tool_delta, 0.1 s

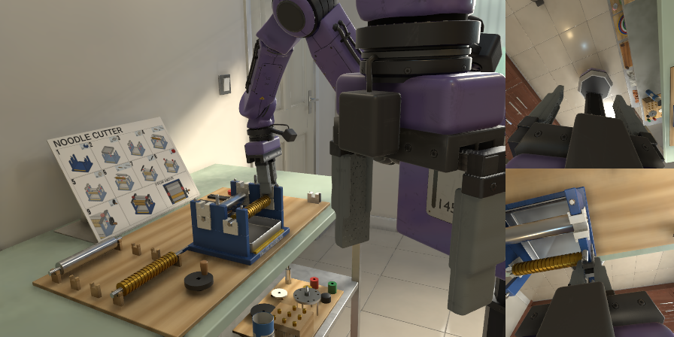R 27 325 1019, 10 99 -6, 51 1 86, 19. L 99 138 268, 0 100 0, -46 0 89, 94. Base. Camera 456, -1 26 97, 100 4 0

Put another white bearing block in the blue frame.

R500500502500500500481 L500500500 B500500500
